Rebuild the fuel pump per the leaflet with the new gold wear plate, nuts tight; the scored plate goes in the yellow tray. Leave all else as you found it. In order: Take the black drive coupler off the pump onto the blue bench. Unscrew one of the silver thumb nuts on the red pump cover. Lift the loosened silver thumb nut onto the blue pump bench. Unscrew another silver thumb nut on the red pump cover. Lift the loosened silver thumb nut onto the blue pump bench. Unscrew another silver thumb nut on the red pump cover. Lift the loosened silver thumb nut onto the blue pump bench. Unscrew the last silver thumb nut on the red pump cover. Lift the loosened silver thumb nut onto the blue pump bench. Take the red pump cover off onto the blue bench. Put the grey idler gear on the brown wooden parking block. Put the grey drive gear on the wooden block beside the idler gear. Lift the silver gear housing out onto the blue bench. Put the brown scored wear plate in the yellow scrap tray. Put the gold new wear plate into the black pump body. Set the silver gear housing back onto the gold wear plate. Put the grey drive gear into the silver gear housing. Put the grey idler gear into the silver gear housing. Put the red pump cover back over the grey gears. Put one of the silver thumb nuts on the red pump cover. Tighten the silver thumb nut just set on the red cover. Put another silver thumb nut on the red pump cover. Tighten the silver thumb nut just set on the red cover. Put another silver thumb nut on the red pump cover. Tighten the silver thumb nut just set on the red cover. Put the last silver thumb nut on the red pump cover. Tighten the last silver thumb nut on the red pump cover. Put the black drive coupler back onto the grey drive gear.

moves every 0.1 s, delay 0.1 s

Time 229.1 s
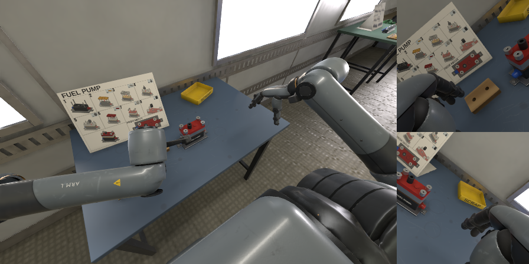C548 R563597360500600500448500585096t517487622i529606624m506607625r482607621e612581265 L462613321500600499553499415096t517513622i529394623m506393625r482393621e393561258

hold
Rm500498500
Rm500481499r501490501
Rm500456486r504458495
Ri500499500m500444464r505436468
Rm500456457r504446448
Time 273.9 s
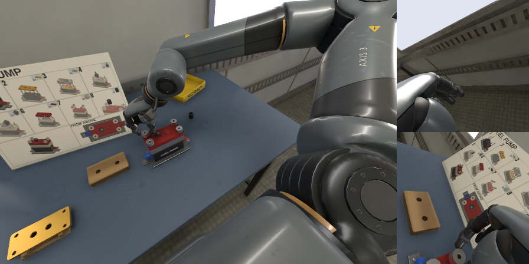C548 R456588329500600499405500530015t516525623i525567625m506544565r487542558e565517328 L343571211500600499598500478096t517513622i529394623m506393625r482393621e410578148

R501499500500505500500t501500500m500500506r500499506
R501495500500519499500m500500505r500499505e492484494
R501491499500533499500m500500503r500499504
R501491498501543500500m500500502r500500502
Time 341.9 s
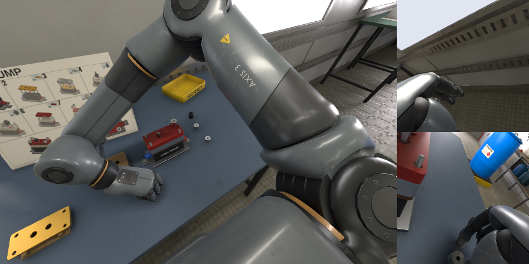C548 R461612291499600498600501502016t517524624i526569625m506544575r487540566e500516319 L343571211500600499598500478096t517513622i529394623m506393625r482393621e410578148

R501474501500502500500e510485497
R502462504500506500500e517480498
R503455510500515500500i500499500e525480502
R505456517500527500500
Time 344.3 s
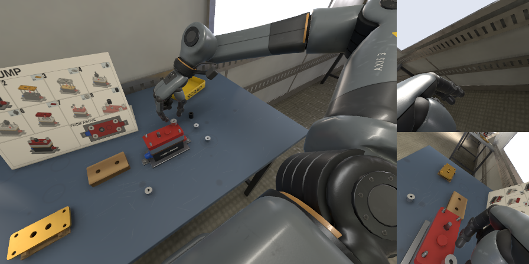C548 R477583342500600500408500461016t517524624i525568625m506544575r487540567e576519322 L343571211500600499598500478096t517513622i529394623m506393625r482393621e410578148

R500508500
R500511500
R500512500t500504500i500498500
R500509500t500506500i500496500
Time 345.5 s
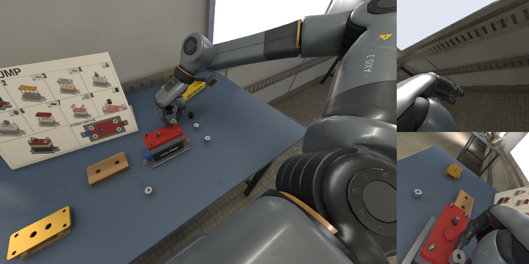C548 R477588342500600500414500450006t516531623i525563624m506544573r487540564e574520325 L343571211500600499598500478096t517513622i529394623m506393625r482393621e409578148

R499500498500445500500t503513497i499488496m500500497r500500497e454501519
R499500498500442500500t503515495i499485494m500500497
R500499498501440499500t503518494i498483493m500500497r500500497
R500500498501440499500t503521493i498481492m500500497
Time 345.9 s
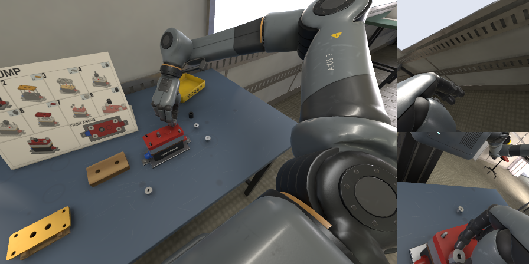C548 R476588342499600500475500403006t516531623i525562624m506544569r487540561e556521332 L343571211500600499598500478096t517513622i529394623m506393625r482393621e410578148

R501500498500441499500t504523492i498479491m500500497r500501497e458496503
R502499498500441499500t504524491i498478490m500500497
R502499498501441499500t505524491m500500497r500501498
R502499498501441499500t506524491m500501498r500501499e480487493
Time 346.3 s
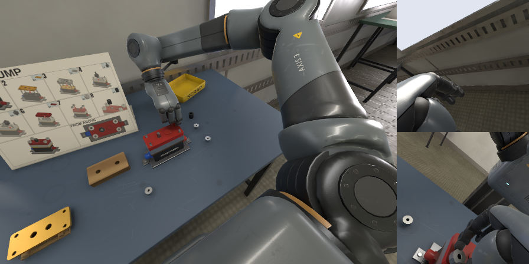C548 R477589341499600499560500420005t514531623i525561624m506544566r487541558e539521334 L343571211500600499598500478096t517513622i529394623m506393625r482393621e410578148

R502499499501440500500e486476487
R503499499501441500500
R503499500501440499500e506479490
R503499501501441500500
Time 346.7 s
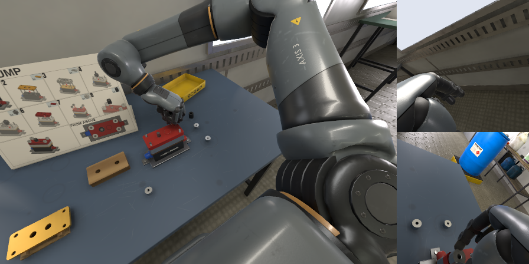C548 R477588340499600499600501496005t515531623i525561624m506545564r487542557e533513331 L343571211500600499598499478096t517513622i529394623m506393625r482393621e410578148

R503499502501440500500
R503499502501441500500e535489492
R503500502501441501500
R502499503500441501500
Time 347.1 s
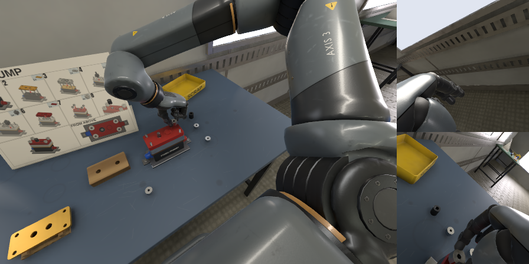C548 R478588341500600499567501574005t515531623i525561624m506545564r487542557e543508328 L343571211500600499598499478096t517513622i529394623m506393625r482393621e410578148

R501499503500440501500
R501500503500440501500
R500500502500441501500
R500500502501446501500
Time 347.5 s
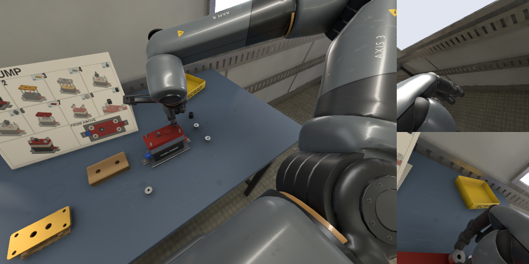C548 R478588342501600498485502599005t515531623i525561624m506545564r487542557e567512324 L343571211500600499598499478096t517513622i529394623m506393625r482393621e409578148

R500499502500456502500t505518494i499483494
R500499501500473502500t502506498i500494498
R500499501500489502500t500499500i500500499
Rt499499500i500501500
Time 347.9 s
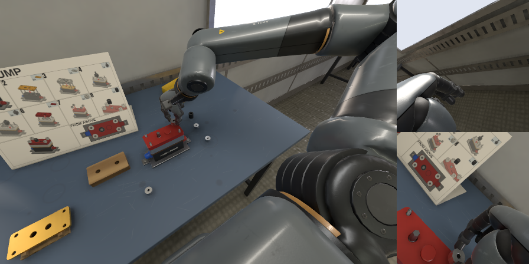C548 R478588342501600500429501570006t516531623i525562624m506545564r487542557e582520319 L343571211500600499598500478096t517513622i529394623m506393625r482393621e409578148

Rt499498500i500501500
Rt499498500i500502500
R500500500t499497500i500503500
Rt500497500
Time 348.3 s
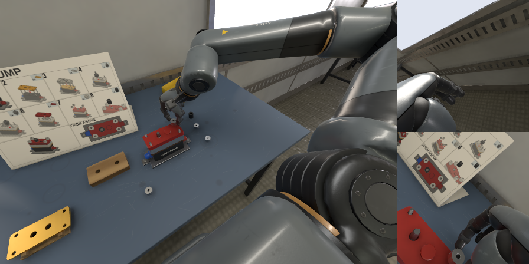C548 R478588342500600500427500569010t515528623i525565624m506545564r487542557e583520318 L343571211500600499598500478096t517513622i529394623m506393625r482393621e409578148

R500499500500503500500t500496500m500499504r500499503
R501495499500519500500t501497500m500500506r500499505e490489502
R501491499500537500500t501498500i500501500m500500506r500499505
R500491499500550499500m500500506r500499506
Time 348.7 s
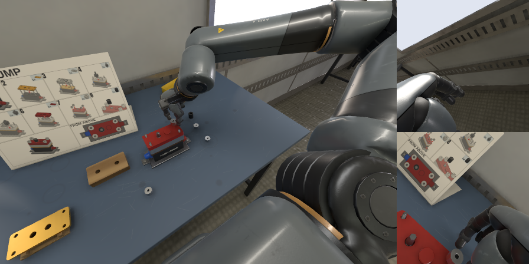C548 R478587342500600499442501581015t516524623i525567624m506544568r487541560e581518318 L343571211500600499598500478096t517513622i529394623m506393625r482393621e409578148

R500494498500557499500t501500500m500500505r500499505
R500497499501559499500i500501501m500499504e440477514
R500499499501560499500r500500502
R500499498501559499500
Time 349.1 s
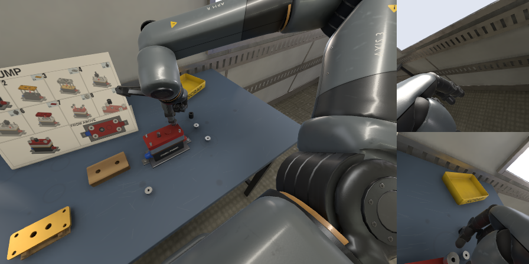C548 R479585342499600499522501598016t517524623i525568625m506544574r487540566e561509324 L343571211500600499598500478096t517513622i529394623m506393625r482393621e410578148

R500500497501559499500m500500501e449499507
R499501498500560499500
R498501498500560499500e462501501
R498501499500560499500
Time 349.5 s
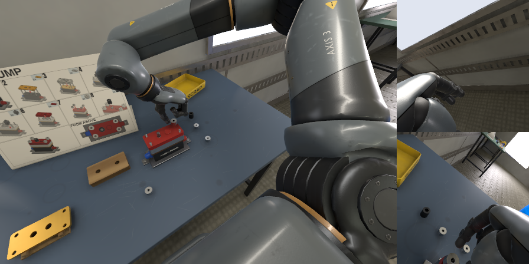C548 R478585341499600500589501545016t517524623i525569625m506544575r487540567e540508328 L343571211500600499598500478096t517513622i529394623m506393625r482393621e410578148

R498499500500560500500e484510505
R499500500499560500500
R499500501500559500500
R499501501500559500500e513511507
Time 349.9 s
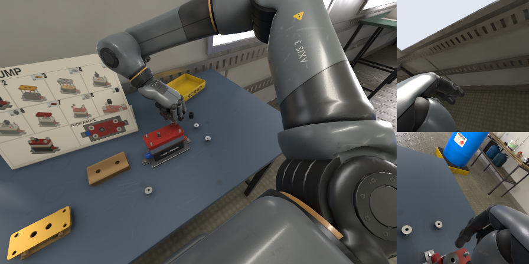C548 R477584340500600501591500459016t517524623i525569625m506544575r487540567e533512330 L343571211500600499598500478096t517513622i529394623m506393625r482393621e410578148

R498501501500560501500
R499500502500560501500
R500500502500559501500
R500500502499559501500
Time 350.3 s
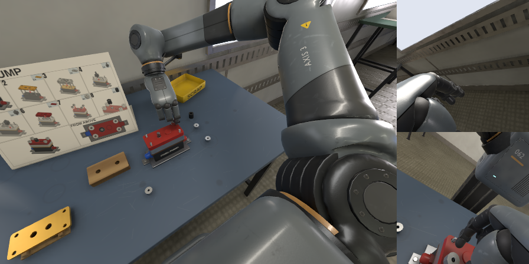C548 R476585341501600501525501403016t517524623i525569625m506544575r487540567e541516332 L343571211500600499598499478096t517513622i529394623m506393625r482393621e410578148

R500500502499559501500
R501501502500560501500
R501503501500559501500
R501507501500554502500
